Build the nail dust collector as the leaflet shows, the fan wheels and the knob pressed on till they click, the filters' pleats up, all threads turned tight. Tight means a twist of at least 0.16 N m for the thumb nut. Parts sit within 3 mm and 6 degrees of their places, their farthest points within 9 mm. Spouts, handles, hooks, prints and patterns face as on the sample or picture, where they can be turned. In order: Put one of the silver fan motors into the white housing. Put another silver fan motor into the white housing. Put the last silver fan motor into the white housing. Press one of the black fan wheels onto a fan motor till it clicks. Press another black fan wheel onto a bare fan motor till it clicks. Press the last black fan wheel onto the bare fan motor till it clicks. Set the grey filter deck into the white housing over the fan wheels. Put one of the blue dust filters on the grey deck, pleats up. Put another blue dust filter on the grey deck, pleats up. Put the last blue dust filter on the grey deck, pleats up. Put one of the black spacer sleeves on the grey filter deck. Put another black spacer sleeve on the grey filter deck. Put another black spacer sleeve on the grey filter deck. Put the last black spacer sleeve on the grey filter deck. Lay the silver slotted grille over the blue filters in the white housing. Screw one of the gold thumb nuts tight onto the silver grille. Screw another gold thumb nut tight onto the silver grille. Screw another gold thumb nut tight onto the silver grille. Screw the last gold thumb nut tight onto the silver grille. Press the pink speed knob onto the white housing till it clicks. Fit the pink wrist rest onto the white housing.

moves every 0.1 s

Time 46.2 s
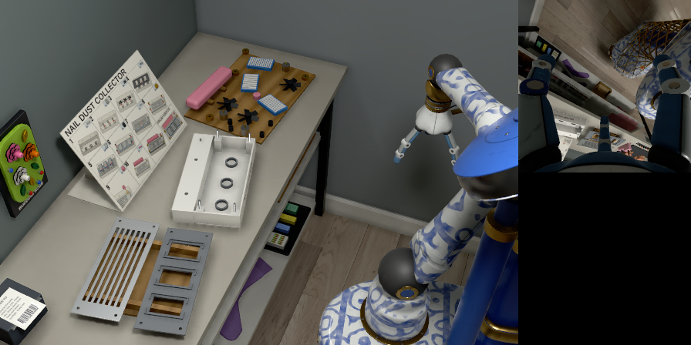C544 R604794568500600499480499402143t500418647i571541647m429541647e621729489

hold
hold
Re501497500
R500501500e501494501
Re502491501
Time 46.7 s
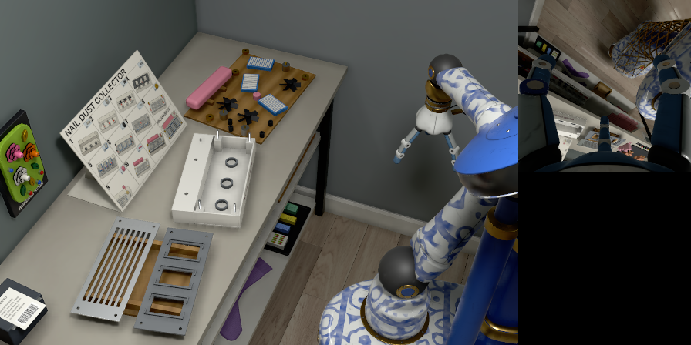C544 R604795568500600499480499402143t500418647i571541647m429541647e621728489

Re503489501
Re503487501
Re503485502
Re504483503
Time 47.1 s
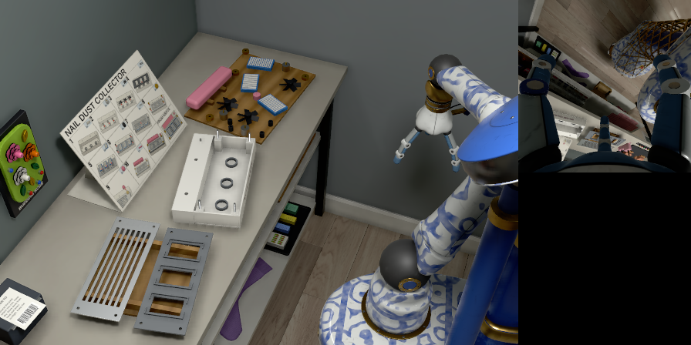C544 R604795568500600499480499402143t500418647i571541647m429541647e622723490

R499500500e504482503
Re504482503
Re504482504
Re504482505
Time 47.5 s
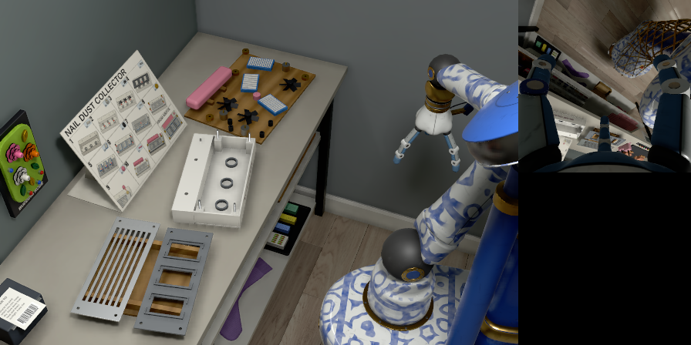C544 R604795568500600499480499402143t500418647i571541647m429541647e624715492

R499500500e504482505
Re504483505
Re504484505
Re503486505
